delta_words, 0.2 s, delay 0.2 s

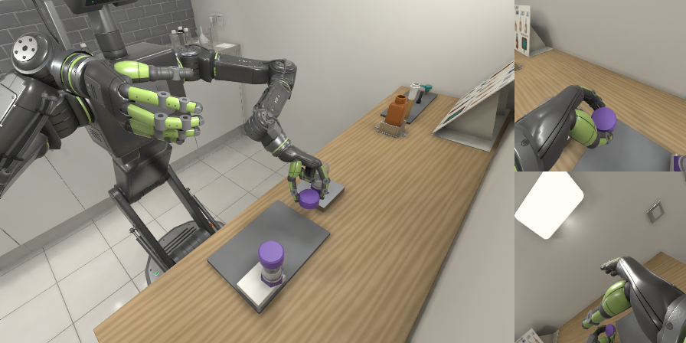R -106 137 351, 94 22 28, 26 11 -96, 96, tips 15 -12 123, 21 106 124, 4 106 125, -13 107 122, -28 104 102. L 106 477 464, 8 81 -58, -99 -1 -14, 47, tips 14 -13 124, 24 -74 125, 6 -74 125, -10 -43 56, -22 -42 51. Base. Camera 1452, -4 64 77, 100 7 0

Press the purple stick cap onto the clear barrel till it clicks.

R right 0 tipaway 0t500500500 L right 37 up 37 away 81 ccw 10 close 15t501479497i499511498m500510498r500501500l501500500 B500500500
